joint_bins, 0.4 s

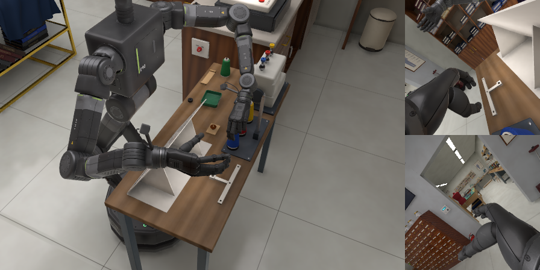R joints 12 49 19 109 -94 44 -121, 503 -353 486, 46 88 -7, 89 -46 6, 96, tips 15 -12 123, 21 106 124, 4 106 125, -13 107 122, -28 104 102. L joints 88 34 -120 93 -25 19 91, 451 18 176, 13 -29 -95, -1 96 -29, 42, tips 15 -18 124, 23 -75 125, 6 -75 125, -10 -40 66, -21 -39 59. Torso joints 386. Base. Camera 748 -1006 1240, -28 64 -71, 91 42 3

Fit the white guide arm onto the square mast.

128 128 128 129 128 128 129 255 128 128 128 128 128 128 128 128 128 128 128 128 128 128 128 133 50 90 87 139 123 171 112 128 128 128 128 128 128 128 128 128 128 128 128 128 128 128 128 128 128 128
